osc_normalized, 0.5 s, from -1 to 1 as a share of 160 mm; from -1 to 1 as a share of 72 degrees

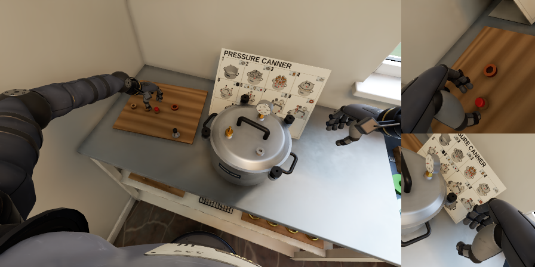R 482 -300 277, 0 0 -100, 96 27 0, 34, tips 16 22 124, 21 71 125, 4 72 125, -13 72 121, -28 74 109. L 661 340 72, 0 0 -100, -93 36 0, 43, tips 15 -18 124, 23 -76 125, 6 -76 125, -10 -40 66, -22 -40 59. Base. Head 12 57. Camera 119 14 728, 54 11 -84, 20 -98 0

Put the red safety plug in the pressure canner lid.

[0.000, 0.000, 0.000, 0.000, 0.000, 0.000, 0.28, 0.000, 0.000, 0.000, 0.000, 0.000, 0.000, 0.000, 0.000, 0.000, 0.000, 0.000, 0.000, 0.000, 0.000, 0.000, 0.007, -0.015, -0.200, 0.000, 0.000, 0.000, 0.34, -0.003, -0.059, -0.006, 0.001, 0.042, -0.003, 0.004, 0.031, 0.000, 0.000, 0.000, 0.000, 0.000, 0.000, 0.000, 0.000, 0.000, 0.000, 0.000, 0.000]
